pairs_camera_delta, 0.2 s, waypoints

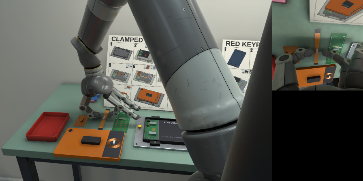R -119 99 818, 14 89 44, 99 -8 -14, 25, tips 0 -25 158, 30 123 158, 0 23 160, -30 125 157. Base. Camera 476, 2 -89 -46

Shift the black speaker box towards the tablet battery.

position x=+2 y=-16 z=-9 thumb thumb_x=+0 thumb_y=+0 thumb_z=+0 index index_x=+0 index_y=+2 index_z=-2 middle middle_x=+0 middle_y=+0 middle_z=+0 ring ring_x=+0 ring_y=+0 ring_z=+1 | base forward=+0 left=+0 turn_left=+0.0
